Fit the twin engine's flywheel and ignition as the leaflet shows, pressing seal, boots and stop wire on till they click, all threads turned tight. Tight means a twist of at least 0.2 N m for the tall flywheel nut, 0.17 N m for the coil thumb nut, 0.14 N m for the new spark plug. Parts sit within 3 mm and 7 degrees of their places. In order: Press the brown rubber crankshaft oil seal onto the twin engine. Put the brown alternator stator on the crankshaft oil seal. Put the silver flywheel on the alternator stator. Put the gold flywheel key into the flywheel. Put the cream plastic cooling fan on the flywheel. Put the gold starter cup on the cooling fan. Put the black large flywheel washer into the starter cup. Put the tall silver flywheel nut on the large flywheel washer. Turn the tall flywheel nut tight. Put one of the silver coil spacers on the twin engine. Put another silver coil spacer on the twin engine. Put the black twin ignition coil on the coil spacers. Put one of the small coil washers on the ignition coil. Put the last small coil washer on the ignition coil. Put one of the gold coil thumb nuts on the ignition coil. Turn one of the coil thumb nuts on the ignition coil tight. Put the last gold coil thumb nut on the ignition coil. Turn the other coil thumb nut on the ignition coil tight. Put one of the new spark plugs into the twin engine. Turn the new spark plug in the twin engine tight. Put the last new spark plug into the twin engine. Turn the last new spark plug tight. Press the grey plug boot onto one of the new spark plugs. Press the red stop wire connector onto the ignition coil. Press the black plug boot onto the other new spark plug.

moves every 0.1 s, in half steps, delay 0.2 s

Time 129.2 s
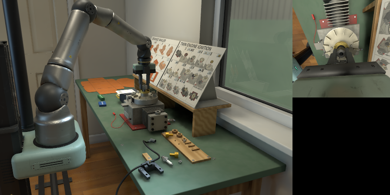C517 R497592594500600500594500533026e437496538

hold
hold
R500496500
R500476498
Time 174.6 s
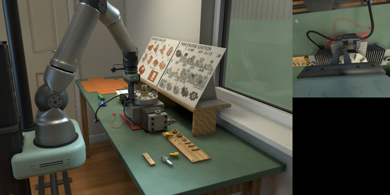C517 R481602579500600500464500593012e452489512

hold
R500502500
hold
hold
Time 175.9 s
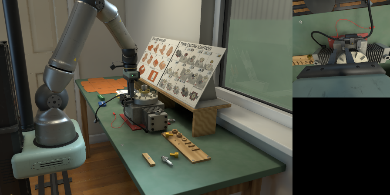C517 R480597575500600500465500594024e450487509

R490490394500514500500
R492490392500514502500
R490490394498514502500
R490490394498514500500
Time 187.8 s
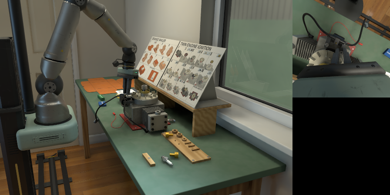C517 R474599591491599488422500562012e426484551

hold
R500502498
R500506498
R502510500
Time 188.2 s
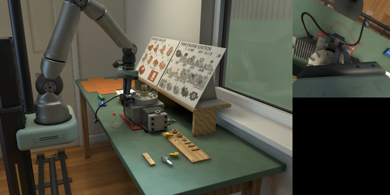C517 R474600591491599489422500562012e426484551

R500510500
R500512500
R500512500
R500510500
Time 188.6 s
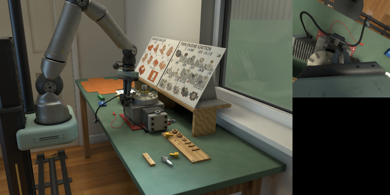C517 R474601591491599489422500562012e427484552

hold
hold
hold
R500500500500500500509
hold
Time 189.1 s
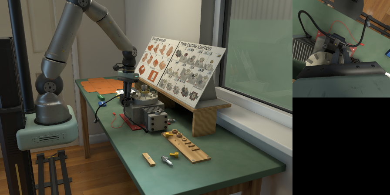C517 R474603591491599489422500562012e429485552

hold
hold
R500486498
R500462498
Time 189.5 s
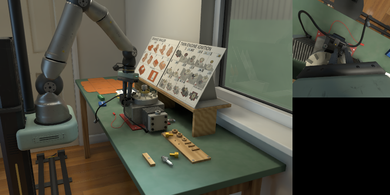C517 R474603591491599489422500562021e429485552

R508452480498506500500
R524462446496514504500
R540480418494520506500
R550496406494526508500
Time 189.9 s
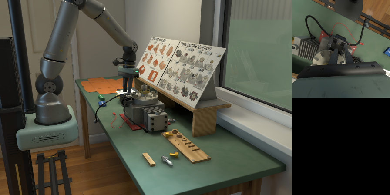C517 R475596588491599489424500565021e425483550

R554510404494528508500
R558524402494528508500
R560528404494528508500
R560530406494528510500
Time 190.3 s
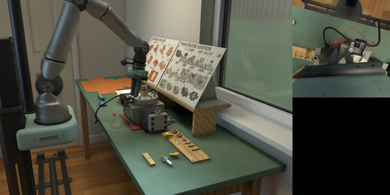C517 R487596567483598487438499579021e429484546

R558530406494528510500e568534472
R560530404494528508500
R560528404494528508500
R560530406496528508500
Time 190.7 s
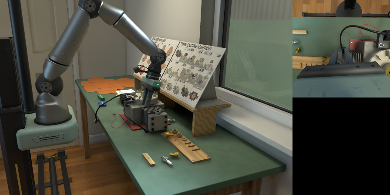C517 R500602546472595488457499590021e443490541

R560530408496528508500
R560528406498526510500
R560528406498526510500
R558530408498528510500
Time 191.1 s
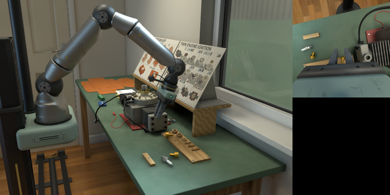C517 R513608525464593492477499597021e458501534

R558530410498528508500
R560530408500528508500
R558530410500528510500
R554532416498526510500
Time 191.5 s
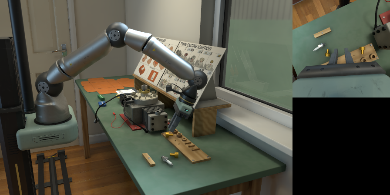C517 R527615505456590500498499600021e472518524

R536536436498520506500
R506540468500510502500
R490534492
R492516502
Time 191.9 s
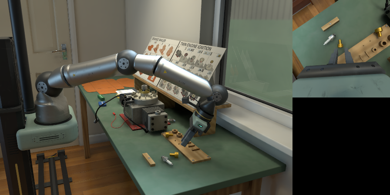C517 R536622489451587508515500599021e482544512

hold
hold
R500500500
R500500500500500500519
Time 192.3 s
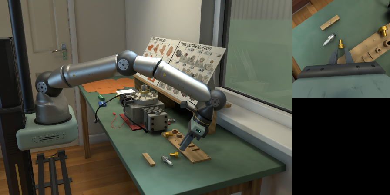C517 R535625489451587508516500599021e482545511

hold
hold
hold
R494510500
R484530502500498500500
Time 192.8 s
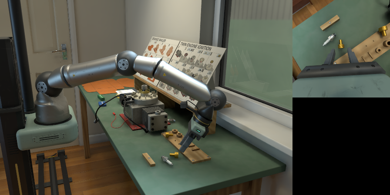C517 R535625489451587508516500599040e482545511

R478542504
R478540506500498500500
R484528504
R492512500
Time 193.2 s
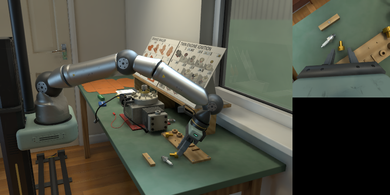C517 R532631490451587507515500599040e482544512

hold
hold
hold
R500500500500500500472
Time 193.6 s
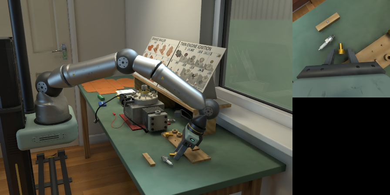C517 R529635490451587507514500599040e482543512

hold
hold
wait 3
R512478500
R520456500
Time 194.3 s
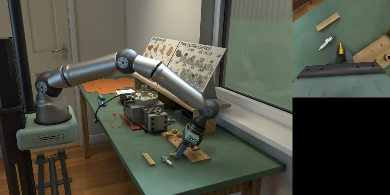C517 R529635490451587507514500599024e482543512

R510446516496506492500
R496446538494512482500
R478442562492518472500
R464444578492524466500
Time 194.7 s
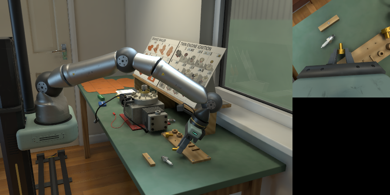C517 R532627491453588507516501599024e481539513

R456440584490526464500
R456440584488526464500
R456440582484524466500
R456440580482526466500
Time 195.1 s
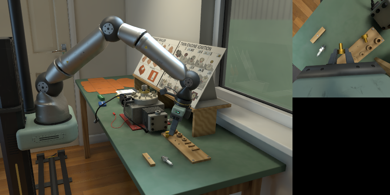C517 R525615507477597507533501595024e465509523

R456442582482526466500
R454446582480524468500
R454458584478524470500
R452472588476526470500
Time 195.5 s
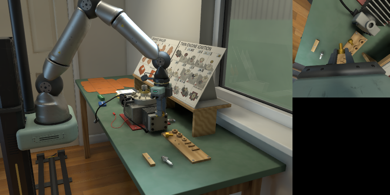C517 R515602525505600496551501586024e441489537

R452482590476526472500
R450486590474526474500
R450490590472526474500e466498542
R448488594472526472500
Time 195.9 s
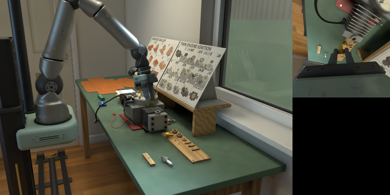C517 R505594544525594476566502575024e421481549

R448488594470526474500
R446486594468528476500
R444488592466528478500
R444488592466526480500
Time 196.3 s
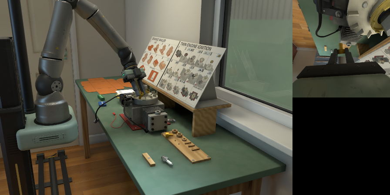C517 R493592564536580451580502561024e416482560

R444490592468526482500
R448496584470524484500
R466516554480514490500
R486534520492506496500
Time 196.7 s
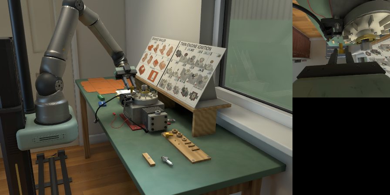C517 R480589584534559427590501543024e416491581

R498528500
hold
hold
hold
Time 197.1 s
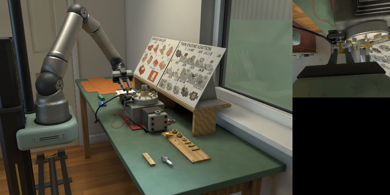C517 R475594591532550419593500536024e416498592

hold
R500502502
R500506502498500500500
R500508500
R500510500
